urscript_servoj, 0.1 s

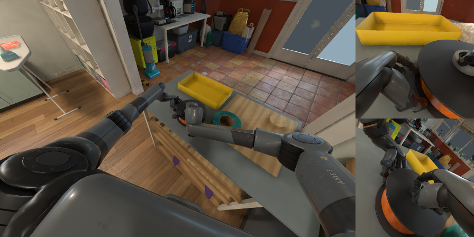R joints 66 22 -90 87 15 -61 92, 598 116 877, 20 4 -98, 95 23 21, 0, tips 35 77 95, 29 109 122, 6 40 64, -13 38 59. L joints 43 31 -25 46 88 -55 -10, 687 209 814, -20 -60 -77, -97 23 7, 38, tips 17 -9 123, 27 -84 125, 6 -44 75, -13 -40 67. Torso joints 688. Base. Camera 118 24 1438, 59 20 -78, 32 -95 0
servoj([1.1471, 0.3915, -1.5733, 1.5126, 0.2599, -1.0613, 1.6086]) # right
rq_move(255) # right
set_thumb([0.035, 0.077, 0.095]) # right
set_index([0.029, 0.109, 0.122]) # right
set_middle([0.006, 0.040, 0.064]) # right
set_ring([-0.013, 0.038, 0.059]) # right
servoj([0.7434, 0.5380, -0.4398, 0.8104, 1.5380, -0.9634, -0.1800]) # left
rq_move(153) # left
set_thumb([0.017, -0.009, 0.123]) # left
set_index([0.027, -0.084, 0.125]) # left
set_middle([0.006, -0.044, 0.075]) # left
set_ring([-0.013, -0.040, 0.067]) # left
set_torso([0.688])
set_base([0.000, 0.000, 0.0000])

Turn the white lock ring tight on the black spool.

servoj([1.1520, 0.3981, -1.5645, 1.4409, 0.3150, -0.9846, 1.5478]) # right
set_index([0.029, 0.102, 0.123]) # right
set_ring([-0.013, 0.037, 0.060]) # right
servoj([0.7523, 0.5214, -0.4374, 0.7771, 1.5433, -0.9518, -0.2038]) # left
rq_move(193) # left
set_thumb([0.016, -0.015, 0.123]) # left
set_base([0.000, 0.000, 0.0009])
